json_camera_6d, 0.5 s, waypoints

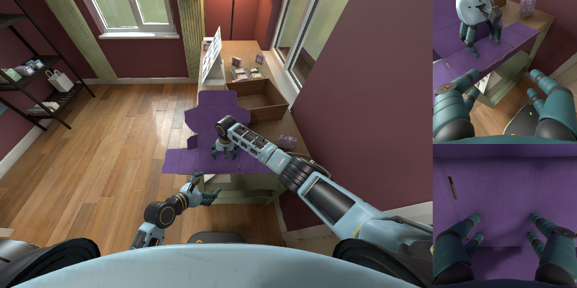R 39 57 747, 0 58 82, -100 0 0, 78, tips 18 -47 131, 19 47 131, -19 47 131, -19 -47 131. L -34 169 590, 57 -14 81, 72 57 -41, 81, tips 19 49 131, 19 -49 131, -19 -54 130, -19 48 131. Base. Head 0 54. Camera 1477, 0 -58 -81
{"right": {"position": [0.039, 0.057, 0.747], "rotation": [-0.003, 0.816, -0.577, -1.000, -0.004, 0.000], "gripper": 0.078, "thumb": [0.018, -0.047, 0.131], "index": [0.019, 0.047, 0.131], "middle": [-0.019, 0.047, 0.131], "ring": [-0.019, -0.047, 0.131]}, "left": {"position": [-0.034, 0.169, 0.590], "rotation": [0.400, -0.812, -0.425, 0.718, 0.566, -0.406], "gripper": 0.081, "thumb": [0.019, 0.049, 0.131], "index": [0.019, -0.049, 0.131], "middle": [-0.019, -0.054, 0.130], "ring": [-0.019, 0.048, 0.131]}, "base": [0.000, 0.000, 0.000], "head": [0.001, 0.951]}

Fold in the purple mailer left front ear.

{"right": {"position": [0.041, 0.064, 0.754], "rotation": [-0.005, 0.812, -0.583, -1.000, -0.003, 0.005], "gripper": 0.079, "thumb": [0.018, -0.047, 0.132], "index": [0.019, 0.049, 0.131], "middle": [-0.019, 0.047, 0.132], "ring": [-0.019, -0.049, 0.132]}, "left": {"position": [-0.134, 0.208, 0.593], "rotation": [0.410, -0.806, -0.427, 0.707, 0.577, -0.410], "gripper": 0.081, "thumb": [0.019, 0.049, 0.131], "index": [0.019, -0.049, 0.131], "middle": [-0.019, -0.049, 0.131], "ring": [-0.019, 0.049, 0.131]}, "base": [0.000, 0.000, 0.001], "head": [0.001, 0.951]}
